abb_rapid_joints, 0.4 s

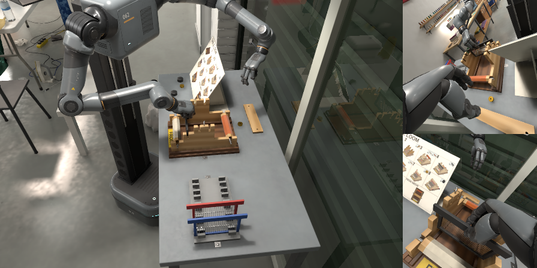R joints -8 33 -49 123 22 -48 11, 342 3 166, -13 24 -96, 71 70 8, 1, tips 16 38 123, 24 57 124, 6 54 125, -14 43 56. L joints 33 70 -44 86 119 -71 -94, 516 327 247, 7 -9 -99, 16 98 -8, 52, tips 17 -12 124, 27 -81 125, 6 -81 125, -13 -40 66. Torso joints 880. Base. Camera 973 -886 1105, -37 61 -70, 85 52 0
T_ROB_R: MoveAbsJ [-8.4,32.9,-49.1,122.8,22.0,-48.4,10.9], vmax, fine, tool0;
T_ROB_R: g_MoveTo 0.7;
T_ROB_R: Set_thumb [16.4,38.0,122.9];
T_ROB_R: Set_index [24.4,56.5,124.3];
T_ROB_R: Set_middle [5.6,53.9,124.7];
T_ROB_R: Set_ring [-13.6,43.0,56.0];
T_ROB_L: MoveAbsJ [33.3,70.3,-43.7,85.5,119.2,-71.3,-94.2], vmax, fine, tool0;
T_ROB_L: g_MoveTo 52.1;
T_ROB_L: Set_thumb [16.8,-12.4,123.6];
T_ROB_L: Set_index [26.7,-81.2,124.7];
T_ROB_L: Set_middle [5.6,-80.9,124.7];
T_ROB_L: Set_ring [-13.1,-40.2,66.2];
Set_torso [879.6];
Set_base [0.0,0.0,0.0];

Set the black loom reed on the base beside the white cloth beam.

T_ROB_R: MoveAbsJ [-8.6,32.8,-49.3,121.9,21.9,-47.5,10.5], vmax, fine, tool0;
T_ROB_R: g_MoveTo 0.0;
T_ROB_R: Set_thumb [26.2,85.1,90.9];
T_ROB_R: Set_index [22.4,29.9,109.4];
T_ROB_R: Set_middle [5.6,24.9,102.7];
T_ROB_R: Set_ring [-13.5,43.0,56.0];
T_ROB_L: g_MoveTo 51.9;
T_ROB_L: Set_thumb [16.7,-12.6,123.7];
T_ROB_L: Set_index [26.7,-81.4,124.7];
T_ROB_L: Set_middle [5.6,-80.8,124.7];
T_ROB_L: Set_ring [-13.4,-40.2,65.6];
